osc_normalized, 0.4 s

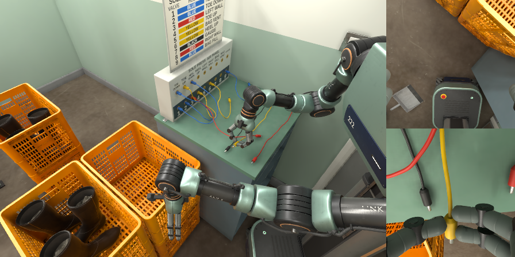R 387 -259 64, 18 23 -96, -78 63 1, 6, tips 0 -12 130, 12 9 131, -12 12 131. L 615 82 87, 0 0 -100, 0 -100 0, 126, tips 0 75 145, 12 -74 147, -12 -74 147. Base. Camera 528 387 823, 6 -69 -72, -100 -7 -2

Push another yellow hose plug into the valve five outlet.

[0.413, 0.354, 0.155, -0.038, -0.003, -0.509, 1.00, 0.000, 0.015, -0.012, 0.000, -0.020, -0.010, 0.000, -0.018, -0.010, 0.001, 0.006, -0.001, 0.000, 0.000, 0.000, -1.00, 0.000, 0.000, 0.000, 0.000, 0.000, 0.000, 0.000, 0.000, 0.000, 0.000, 0.000, 0.000]
